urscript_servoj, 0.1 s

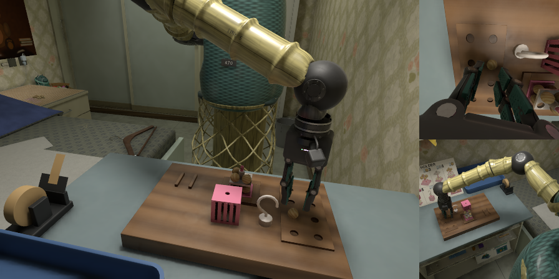R joints 104 -7 62 75 -67 -66 83, 731 292 88, 0 0 -100, -17 -98 0, 32. Torso joints 621. Camera 1222 244 417, -87 -27 -41, -30 95 2
servoj([1.8196, -0.1249, 1.0817, 1.3027, -1.1644, -1.1586, 1.4531])
rq_move(183)
set_torso([0.621])

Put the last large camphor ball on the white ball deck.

servoj([1.8173, -0.1253, 1.0780, 1.3042, -1.1663, -1.1536, 1.4529])
